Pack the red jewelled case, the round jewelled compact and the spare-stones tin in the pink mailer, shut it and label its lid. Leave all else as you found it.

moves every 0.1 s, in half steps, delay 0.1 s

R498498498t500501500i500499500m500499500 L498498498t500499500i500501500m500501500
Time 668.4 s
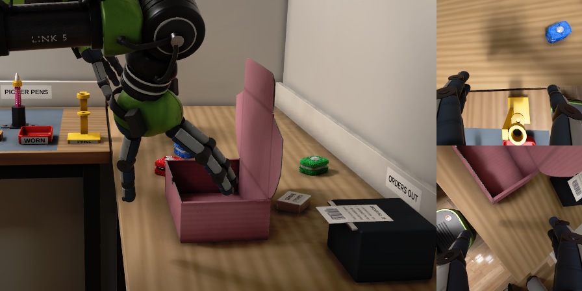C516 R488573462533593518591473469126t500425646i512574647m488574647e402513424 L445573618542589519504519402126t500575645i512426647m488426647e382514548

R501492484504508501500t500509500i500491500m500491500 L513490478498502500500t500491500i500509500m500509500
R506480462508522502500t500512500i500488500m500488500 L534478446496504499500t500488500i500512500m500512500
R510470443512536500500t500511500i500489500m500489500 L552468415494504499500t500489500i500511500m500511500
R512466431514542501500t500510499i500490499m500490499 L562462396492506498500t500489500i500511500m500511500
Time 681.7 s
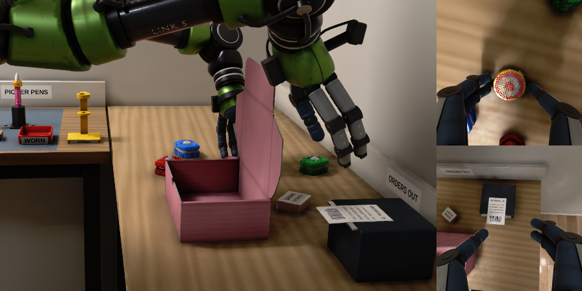C516 R537551451543589515532500405071t500455646i512544647m488544647e434518433 L511596576509599506528503404059t500539646i512463647m488462647e426514556

Lt500495500i500505500m500505500
L497502501t500495500i500505500m500505500
L497500501t500495500i500505500m500506500
L497490501t500499500i500499500m500506500
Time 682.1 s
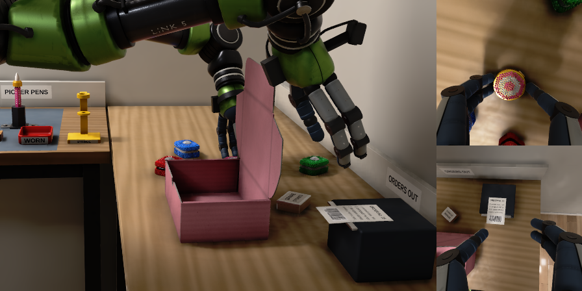C516 R537552451543589515532500405071t500455646i512544647m488544647e434518433 L511596575509599506528503404052t500536646i512467647m488467647e426514556

L497476501t500498499i500501499m500502499
L497450501t500493499i500505499m500504499
L498430499t500488498i500508499m500507498
L496420499t500488498i500509499m500509498
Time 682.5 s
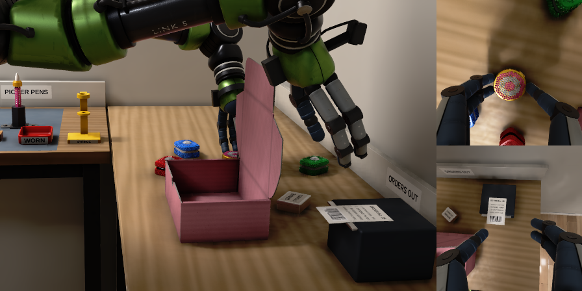C516 R537552451543589515532500405071t500455646i512544647m488544647e434518433 L511592576509599506528504404050t500535645i512468646m488468647e425514556

L498424499t500488498m500510498
L498446499i500510498
hold
hold
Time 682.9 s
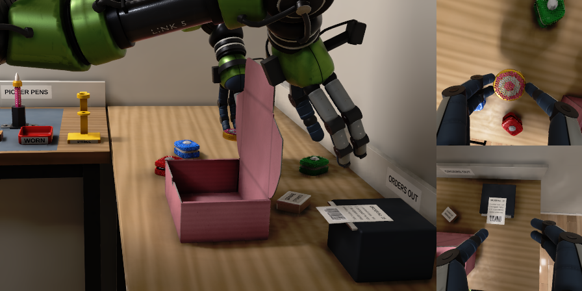C516 R537551451543589515532500405071t500455646i512544647m488544647e434518433 L511581576510599507528504404049t500534645i512468646m488469647e422515555

L498496499
hold
hold
L470480472499512496500
L441466445501524492500
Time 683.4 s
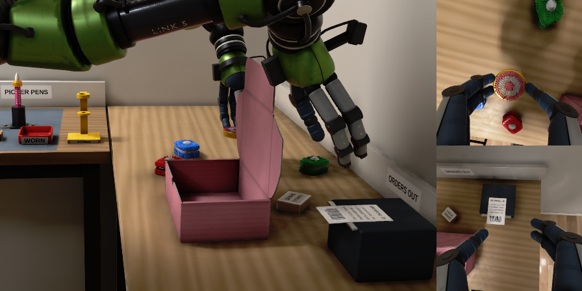C516 R537551451543589515532500405071t500455646i512544647m488544647e434518433 L511580576509599507528504404049t500534645i512468646m488469647e422515555

L419468413502534490500
L413480394502536488500
L421490378502534488500
L435494368502530488500
